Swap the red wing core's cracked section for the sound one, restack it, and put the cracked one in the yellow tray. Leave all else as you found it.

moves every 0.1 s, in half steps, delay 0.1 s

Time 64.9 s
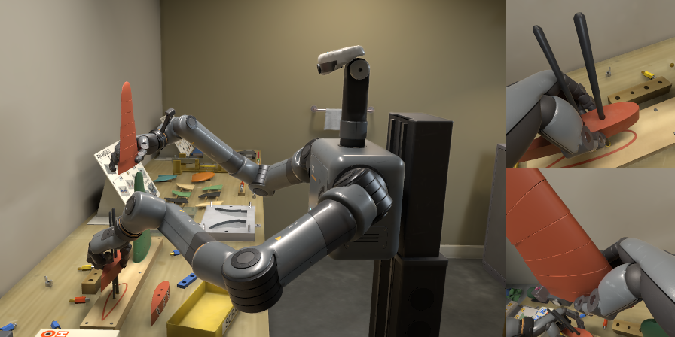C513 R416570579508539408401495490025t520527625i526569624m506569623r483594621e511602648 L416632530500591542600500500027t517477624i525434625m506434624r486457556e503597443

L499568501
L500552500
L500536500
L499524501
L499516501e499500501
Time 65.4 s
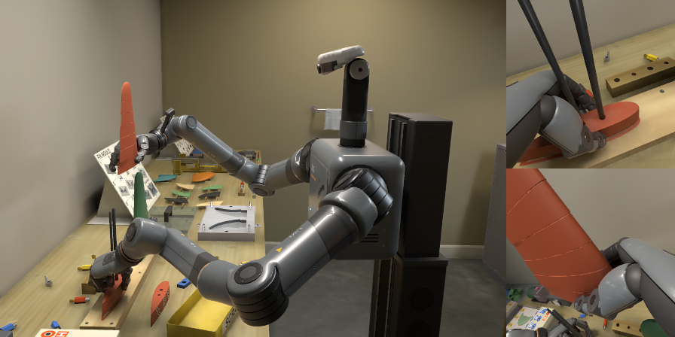C513 R416571579508539408401495490025t520527625i526569624m506569623r483594621e511602648 L416644530500591542600500500027t517477624i525434625m506434624r486457556e505603445

L500512500
hold
hold
R499500499 Lt501486497i499507498m500506498
R498500496 Lt500499500i500501500m500501500
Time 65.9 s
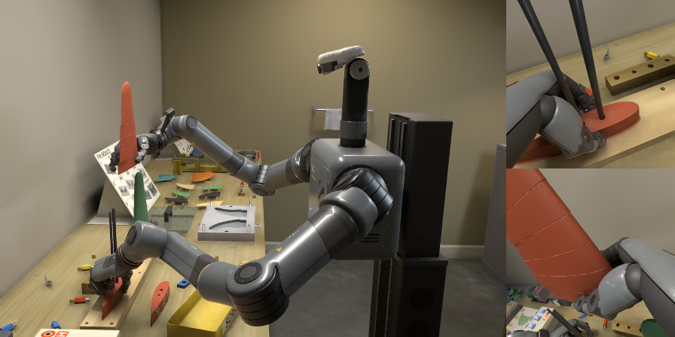C513 R416570579508539408401495490025t520527625i526569624m506569623r483594621e511602648 L416645530500590543600500500027t517477624i525434625m506434624r486457556e505603445

R500500492 L499502499t500501500i500499500m500499500
R500500489 Lt500501500i500498500m500498500
R500502483 L500498492t500501500i500498500m500498500
R501502479 L501490479t500502500i500497500m500497500
R501502473 L500480456t500507500i501491500m500492500r500502504
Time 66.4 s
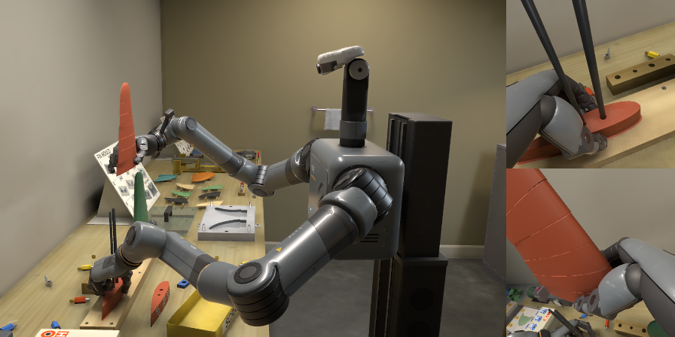C513 R416571576508539408401495490025t520527625i526569624m506569623r483594621e511602648 L416644529500591542600500500033t517481624i526431625m506431625r486457556e505602443

R502500469 L501472438t500511500i501487500m500487500r500503506
R503502465 L501464429t500508500i501489500m500488500r500502507
R502504460 L500456422t500503500r500501506
R501504462 L500444422
R501504462 L501434424r500500502e524446457
